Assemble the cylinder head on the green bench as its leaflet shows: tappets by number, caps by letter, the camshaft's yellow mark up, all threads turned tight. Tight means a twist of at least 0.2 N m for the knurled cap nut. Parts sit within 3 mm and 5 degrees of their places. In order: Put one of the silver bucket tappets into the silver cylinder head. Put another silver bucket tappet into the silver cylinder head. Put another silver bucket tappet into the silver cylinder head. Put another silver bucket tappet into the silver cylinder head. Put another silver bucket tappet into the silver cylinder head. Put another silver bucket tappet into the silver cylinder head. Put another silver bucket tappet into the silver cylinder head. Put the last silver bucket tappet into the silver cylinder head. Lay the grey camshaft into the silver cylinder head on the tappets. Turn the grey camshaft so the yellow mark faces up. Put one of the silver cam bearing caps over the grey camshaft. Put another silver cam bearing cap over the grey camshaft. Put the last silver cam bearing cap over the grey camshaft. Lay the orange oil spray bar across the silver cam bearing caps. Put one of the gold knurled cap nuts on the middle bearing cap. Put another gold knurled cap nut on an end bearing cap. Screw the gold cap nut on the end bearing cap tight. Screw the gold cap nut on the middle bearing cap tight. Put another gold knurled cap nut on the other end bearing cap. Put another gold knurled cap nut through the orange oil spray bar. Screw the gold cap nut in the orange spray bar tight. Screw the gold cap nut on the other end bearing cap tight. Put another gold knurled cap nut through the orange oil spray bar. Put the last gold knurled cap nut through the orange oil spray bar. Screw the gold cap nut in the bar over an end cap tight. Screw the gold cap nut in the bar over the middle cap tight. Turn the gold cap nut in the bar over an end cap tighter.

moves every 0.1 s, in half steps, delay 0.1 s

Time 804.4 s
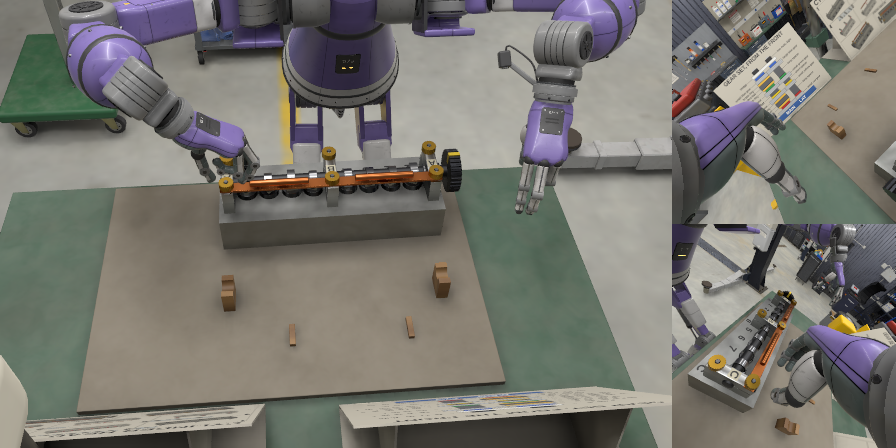C549 R453697449501600500599499511035t515522624i524572626m507572625r490540566e393667503 L575694441500600500516500599094t515508624i524399626m507399625r490460566e624656525

R494504516502464502500
R496504516502464502500
R496502516500462500500
R495504518500462500500e508496490
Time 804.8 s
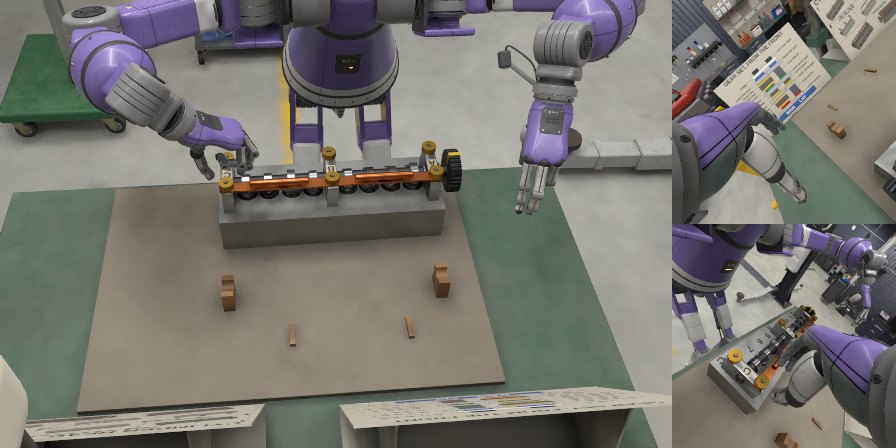C549 R452697452500600500593500537035t515522624i524572626m507572625r490540566e395667500 L575694441500600500516500599094t515508624i524399626m507399625r490460566e624656525

R495510518500466500500e508496490
R496524512500476500500e504506494
R498536506500488500500e500512498
R498528502
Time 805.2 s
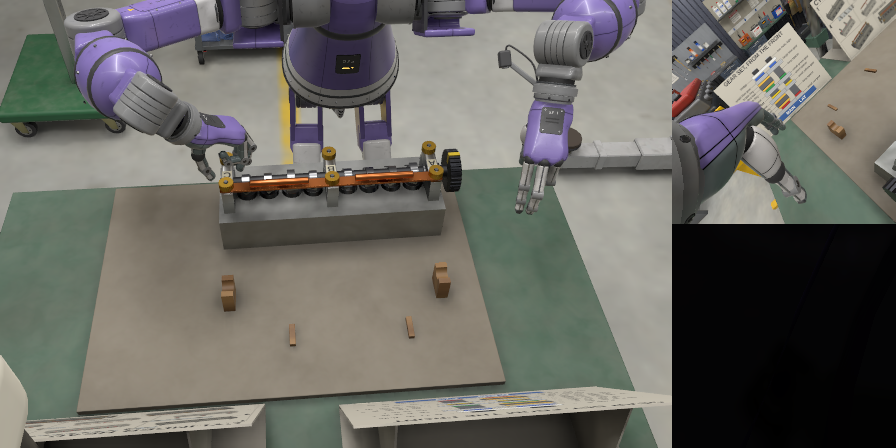C549 R451701455501600500583499556035t515522624i524572626m507572625r490540566e396667499 L575694441500600500516500599094t515508624i524399626m507399625r490460566e624656525

hold
R500502500500500500500
hold
hold
R500508500500498500500
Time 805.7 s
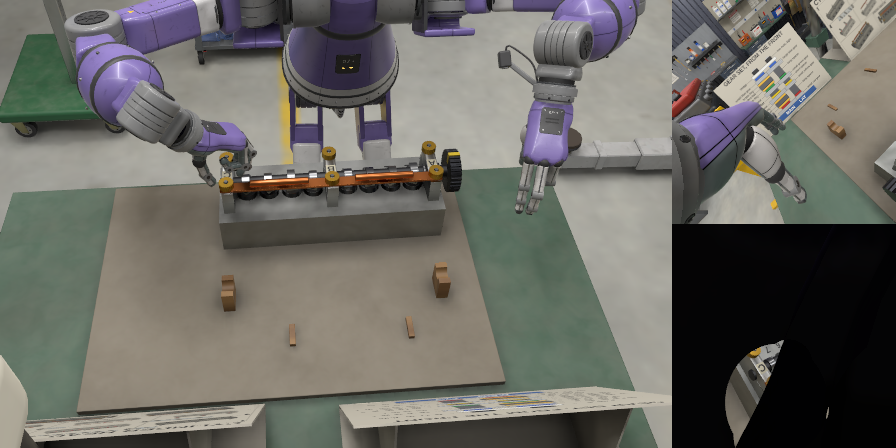C549 R451703455500600500583499556035t515522624i524572626m507572625r490540566e396669499 L575694441500600500516500599094t515508624i524399626m507399625r490460566e624656525

R498518500500498502500
R498524500
R500522500
R500512500
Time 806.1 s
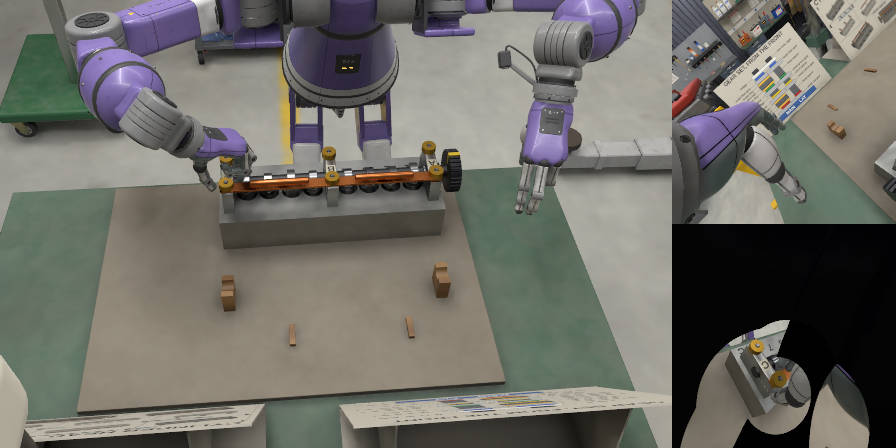C549 R451707455500600500582500557035t515522624i524572626m507572625r490540566e396670499 L575694441500600500516500599094t515508624i524399626m507399625r490460566e624656525

R500504500
hold
Rt500505500i500493500m500494500
Rt500511500i500488500m500489500
Rt500512500i500488500m500488500
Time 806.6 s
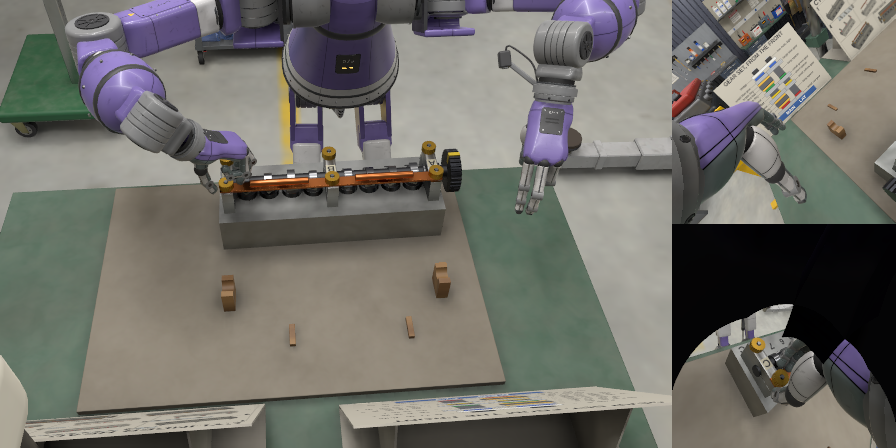C549 R451708455500600500582500557029t515524624i524568626m507569625r490540566e396670499 L575694441500600500516500599094t515508624i524399626m507399625r490460566e624656525

Rt500506500m500494500
Rt501504498i499495498m499497498
Rt502518494i498490496m499492496r500500498
Rt504529488i497485494m499487493r500500497
Rt504531487i497483494m499486493
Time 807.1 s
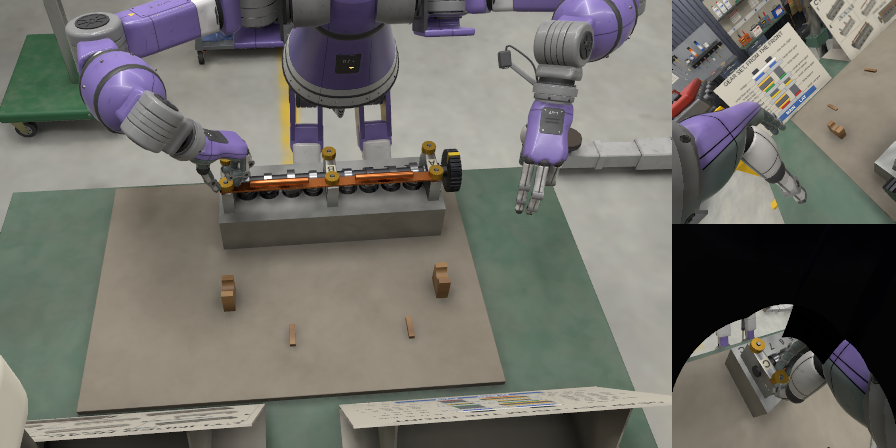C549 R451708455500600500582500557018t515529624i524562626m506563625r490540565e396670499 L575694441500600500516500599094t515508624i524399626m507399625r490460566e624656525

R500500500500508500500t504532487i497482493m499484493r500500497
R500500500500524500500r500500497
R500500500500536500500
R500500500500540500500t506532486r500500497
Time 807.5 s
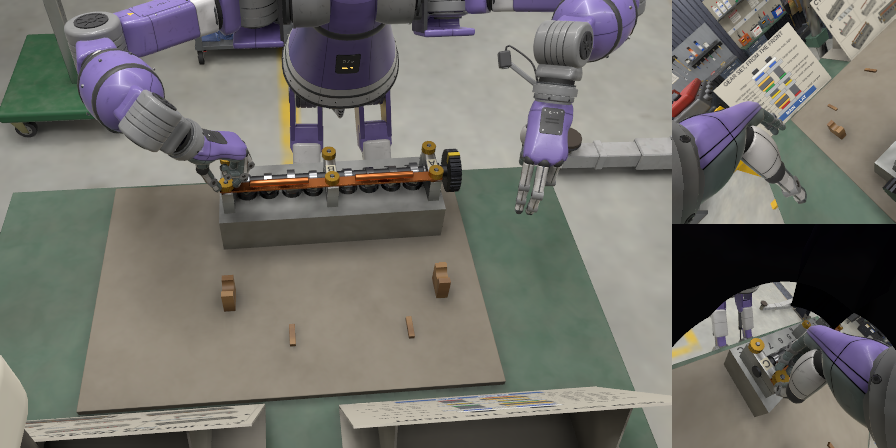C549 R451708455499600500586500551016t513531624i525561625m505562625r490540561e395671500 L575694441500600500516500599094t515508624i524399626m507399625r490460566e624656525

R500500500500540500500
R500500500500540500500t509530487r500501497
R502500500500540500500
R502500500498540500500t512528489i495485494m501485493e481494535
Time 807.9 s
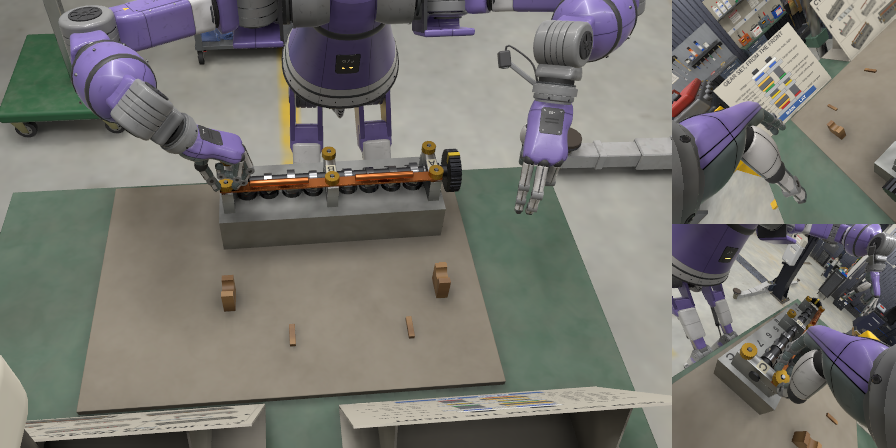C549 R451708455499600501597500525014t509532623i526560625m505562625r490541558e391671507 L575694441500600500516500599094t515508624i524399626m507399625r490460566e624656525

R502498500498542500500r500501499
R500498500500542500500t515527490m500486494
R500500500500532498500t508514496i499492497m499493497
Rt500501500i501500500m499500500r500499501
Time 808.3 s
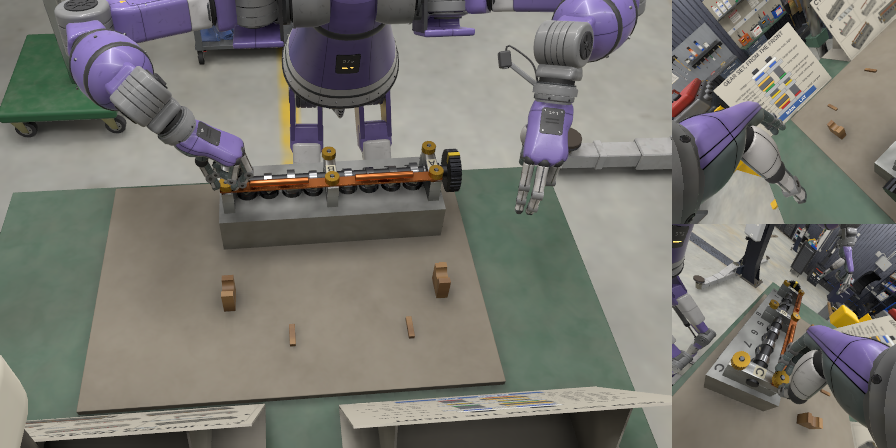C549 R451708456500600501600500496015t507531623i524560625m507563625r490542556e387671513 L575694441500600500516500599094t515508624i524399626m507399625r490460566e624656525

R500500498t498500500i501501500m499500500
R500500498500502500500t499499500i501502500m499501500
Rt500499500i500502500m499501500
Rt500498499i500503500m500502499
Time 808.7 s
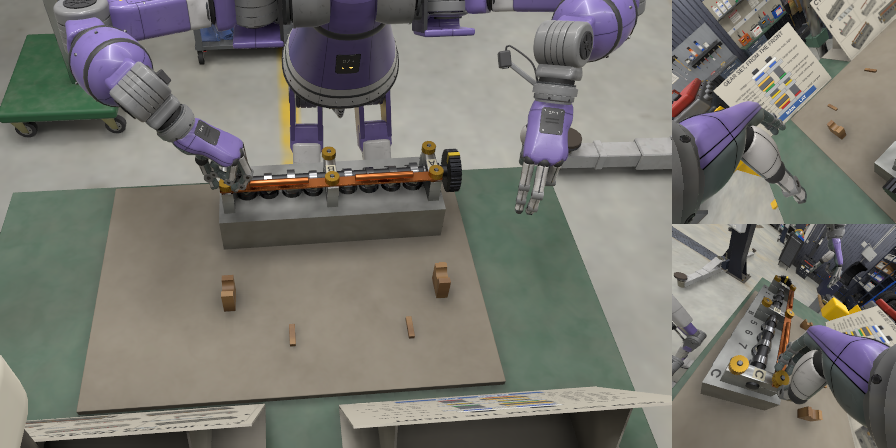C549 R451708456500600500599500489019t507529624i525562625m506564626r490541557e386671515 L575694441500600500516500599094t515508624i524399626m507399625r490460566e624656525

Rt504495500i500508500m500505500r500500503
Rt506496501i499506500m501504500r500499505
Rt506498501r500499506
Rr500500505
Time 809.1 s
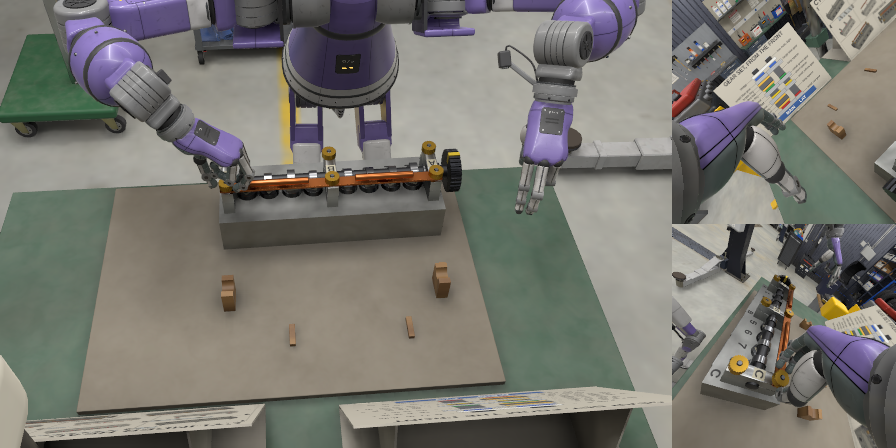C549 R451708455500600500599500489028t510525624i525568625m506569626r490541560e386671515 L575694441500600500516500599094t515508624i524399626m507399625r490460566e624656525

R500500500500478502500t502500500i499500500
R500500498500440502500r500500502
R500500498500410500500t501500500
R500500498502400500500t501500500e548496421
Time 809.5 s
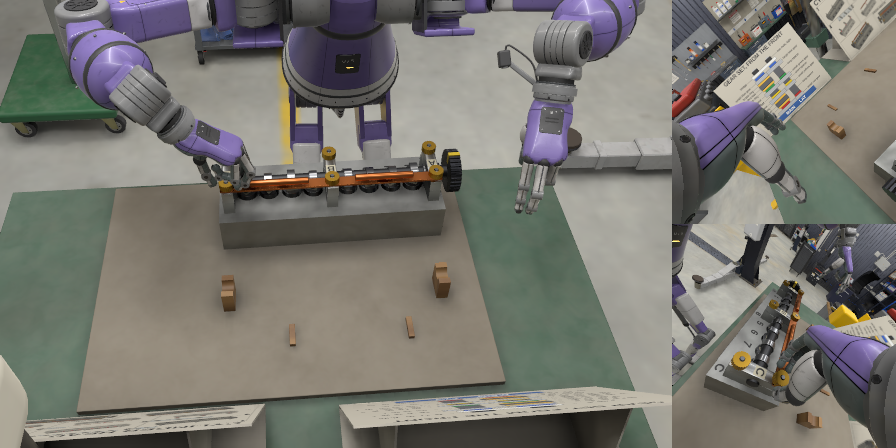C549 R451708456499600500600501507029t514525624i524569625m506569626r490540565e388671511 L575694441500600500516500599094t515508624i524399626m507399625r490460566e624656525

R500500498502422500500
R502500500500458500500
hold
hold
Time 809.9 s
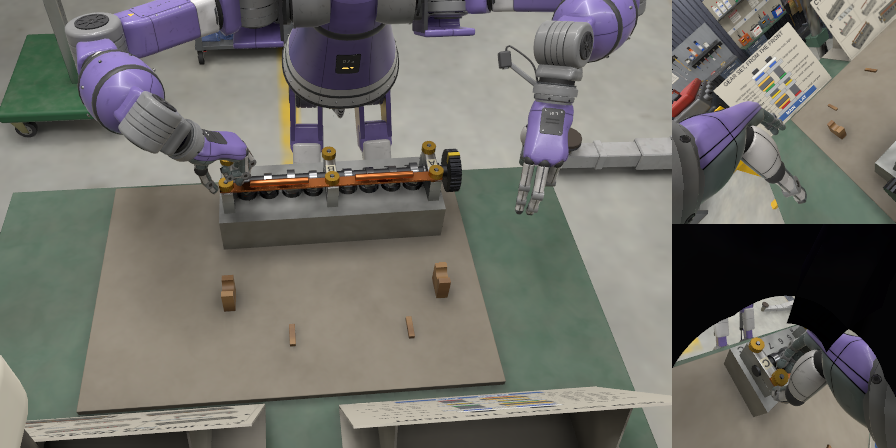C549 R451708455500600500582500557029t515525624i524569625m506569626r490540566e396671499 L575694441500600500516500599094t515508624i524399626m507399625r490460566e624656525

Rt500505500i500495500m500494500
Rt500510500i500490500
Rt500507500i500495500m500494500
Rt500499500i500497500m500494500
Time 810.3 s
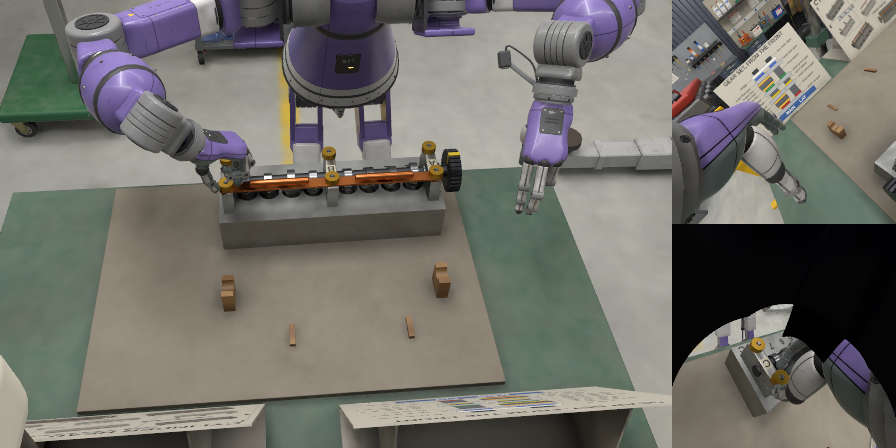C549 R451708455500600500582500557021t515528624i524564626m506565626r490540566e396671499 L575694441500600500516500599094t515508624i524399626m507399625r490460566e624656525

Rt501511497i499494498m500494498r500500499
Rt503524491i498488495m499489494r500500497
Rt503527490i498488495m499489494
Rt503524491i498489496m500490495r500500497
R500498500500508500500i498488497m500489496r500500497
